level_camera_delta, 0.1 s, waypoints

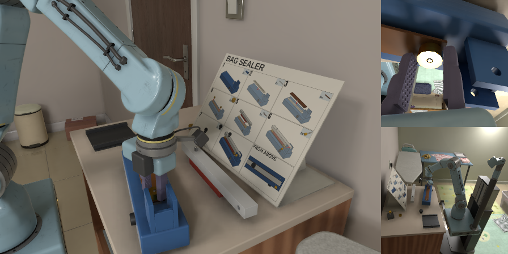R -63 321 436, -1 100 0, 73 1 -68, 31. Base. Camera 398, -1 40 92, 100 2 0

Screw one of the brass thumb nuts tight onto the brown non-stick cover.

R503500512502395500500
